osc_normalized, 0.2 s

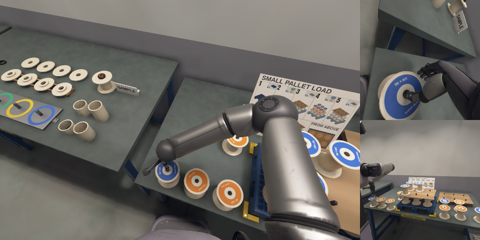R 359 87 103, -23 -15 -96, 83 49 -28, 51, tips 13 7 104, 17 70 105, 3 71 105, -11 71 102. Base. Camera 123 4 757, 57 4 -82, 7 -100 0

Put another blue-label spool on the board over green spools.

[0.000, 0.002, -0.075, 0.000, 0.000, 0.000, -0.26, 0.000, 0.000, 0.000, 0.000, 0.000, 0.000, 0.000, 0.000, 0.000, 0.000, 0.000, 0.000, 0.000, 0.000, 0.000]
